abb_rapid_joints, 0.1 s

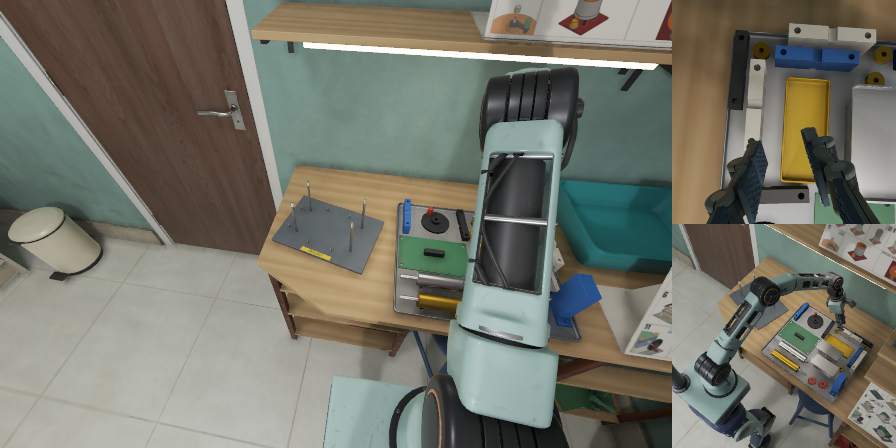R joints 4 55 -22 67 -1 56 57, 631 -259 163, -2 -33 -94, -95 -28 12, 36. Torso joints 406. Base. Camera -4 146 737, 63 9 -77, 14 -99 0
MoveAbsJ [3.5,54.8,-22.1,66.6,-1.2,56.4,57.3], vmax, fine, tool0;
g_MoveTo 36.3;
Set_torso [405.8];
Set_base [0.0,0.0,0.0];

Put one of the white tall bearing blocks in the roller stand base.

MoveAbsJ [3.0,62.7,-25.7,58.4,0.8,56.4,69.8], vmax, fine, tool0;
Set_base [-0.1,0.0,0.0];
